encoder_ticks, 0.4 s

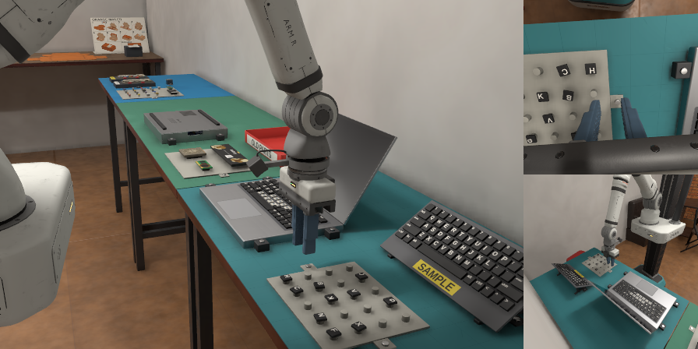R joints -11 45 112 0 23 1, 539 96 859, -1 0 -100, -17 98 0, 26. Torso joints 583. Base. Camera 275 -680 1256, 22 92 -32, 97 -23 1
1919,2563,3321,2052,2312,2059,26,583,0,0,2048

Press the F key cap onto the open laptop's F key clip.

2055,2550,3359,2046,2288,1909,26,583,0,0,2048
